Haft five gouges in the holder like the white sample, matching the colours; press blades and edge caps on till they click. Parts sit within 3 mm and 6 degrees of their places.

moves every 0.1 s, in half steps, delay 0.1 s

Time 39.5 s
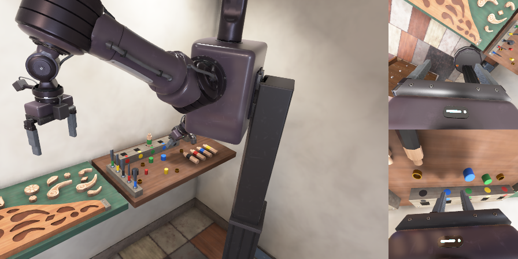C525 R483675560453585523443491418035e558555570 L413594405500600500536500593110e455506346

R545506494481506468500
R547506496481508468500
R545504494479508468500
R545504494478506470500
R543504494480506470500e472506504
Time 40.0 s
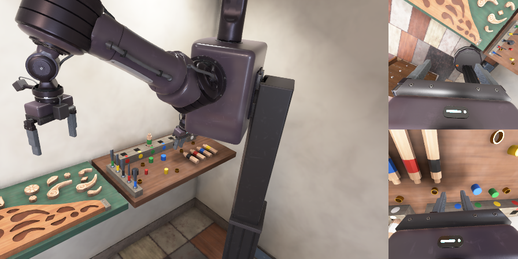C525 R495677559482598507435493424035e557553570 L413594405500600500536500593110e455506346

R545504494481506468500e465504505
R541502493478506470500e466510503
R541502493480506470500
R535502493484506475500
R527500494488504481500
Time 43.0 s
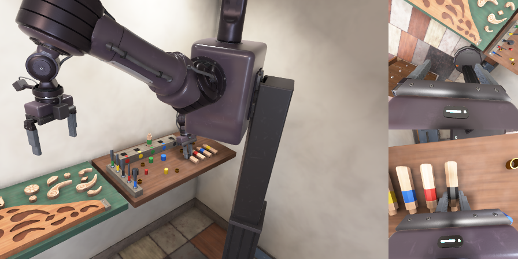C525 R510690557518596481429500430025e542562570 L413594405500600500536500593110e455507346

R493460507507498511500
R487458517512496519500
R482462523518494526500
R480466524520494530500
R478468526522494530500
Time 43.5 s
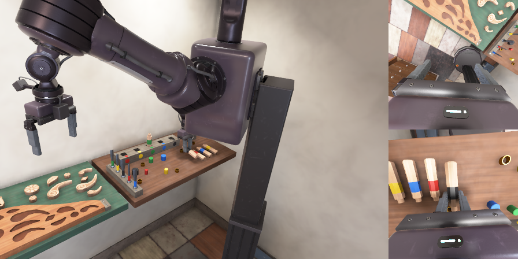C525 R507681561506599490431497428025e552555571 L413594405500600500536500593110e455507346

R478468528522492530500
R478468528520492530500
R478468528519494532500
R478470528521494532500
R478470526522492530500
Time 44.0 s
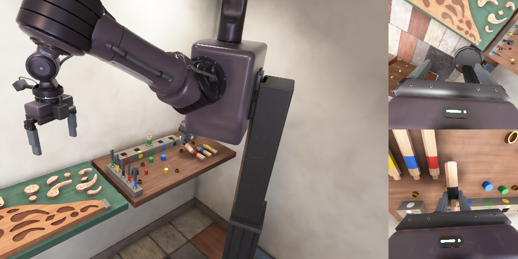C525 R501672569478597509437493423025e566547569 L413594405500600500536500593110e455507346

R476470526522492530500
R476470528519492532500
R476472528519494532500
R476472528522494530500
R478472526522492530500
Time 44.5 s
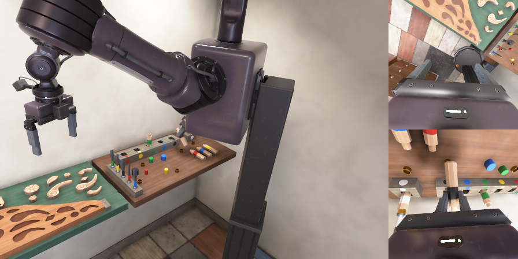C525 R494664577450583525445492417025e572543567 L413594405500600500536500593110e455507347

R476472526521492532500
R478474526521494532500
R478478526521494532500
R476486526522494530500
R476494526522492530500
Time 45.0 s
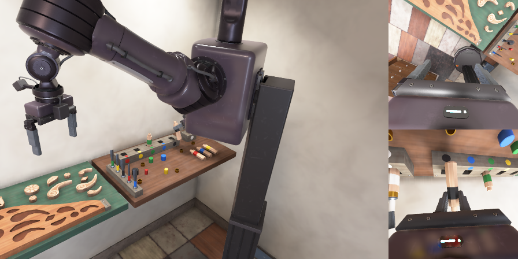C525 R488658584428560535453494412025e568548568 L413594405500600500536500593110e455507347

R476500528521492532500
R478506524520494530500
R482508519516496525500
R489508513512496519500
R496504506507498511500
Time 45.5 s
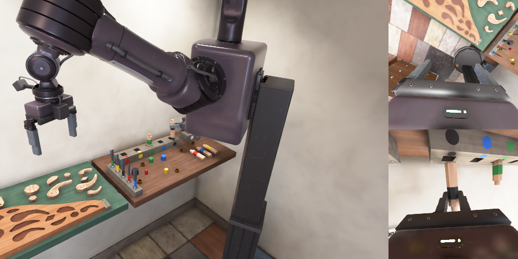C525 R481659591413531538460499408025e556565568 L413594405500600500536500593110e455507346

hold
hold
hold
hold
hold
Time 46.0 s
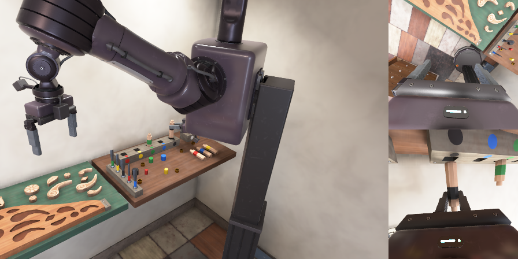C525 R481660592411526538461500408025e554569567 L413594405500600500536500593110e455507346

hold
R500500498502500500500
R500504498
R500514498
R500524498
R500530498
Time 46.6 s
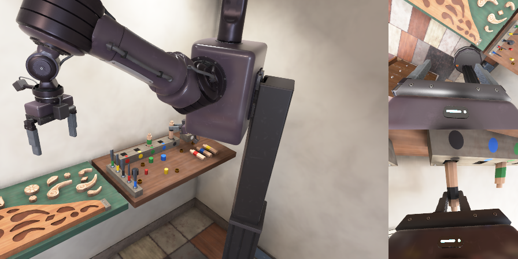C525 R480662592411526538461500408025e553571566 L413594405500600500536500593110e455507346

R500536498
R502534498
R502526498
R502514498
hold
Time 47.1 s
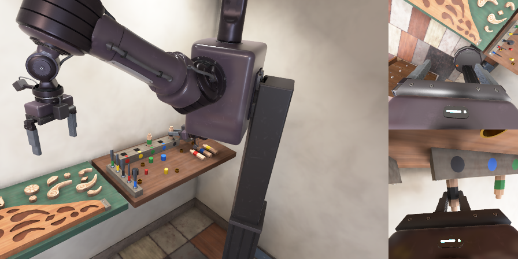C525 R480671592411526538461500408025e550580562 L413594405500600500536500593110e455507346

hold
hold
R500498498500500500510
hold
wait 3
R502498498
